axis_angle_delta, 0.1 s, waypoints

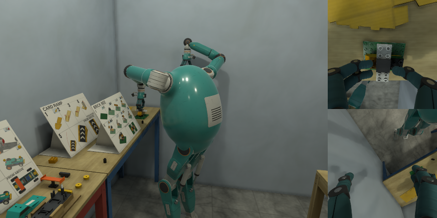R 294 -414 380, 0 1 -100, 0 100 1, 126, tips 0 -75 146, 12 74 147, -12 74 147. L 502 -75 69, 0 2 -100, 43 -90 -2, 37, tips 0 28 130, 12 -26 130, -12 -26 131. Base. Camera -854 1237 568, 62 -74 -26, -76 -65 2

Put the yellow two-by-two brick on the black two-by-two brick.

right position: 0.0 0.0 0.0; rotation: -0.99 -0.14 0.02 0.7
left position: 0.1 0.0 2.3; rotation: -0.94 -0.35 -0.06 0.6; gripper: 3.7; thumb: 0.0 -0.1 -0.1; index: 0.0 0.0 0.0; middle: 0.0 0.0 0.0
base: 0.0 0.0 0.0
